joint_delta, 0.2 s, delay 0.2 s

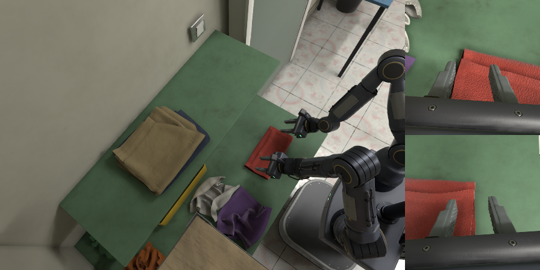R joints 5 41 12 127 28 -37 -47, 502 -131 859, 70 12 -71, 18 -98 0, 42. L joints -44 50 -27 123 50 -29 -18, 501 103 866, 70 13 -71, 18 -98 0, 45. Torso joints 502. Base. Camera 410 489 2070, 31 -27 -91, -80 -59 -10

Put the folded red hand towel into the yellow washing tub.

R487532502492502474508500 L517522517495482482523500 B500500500
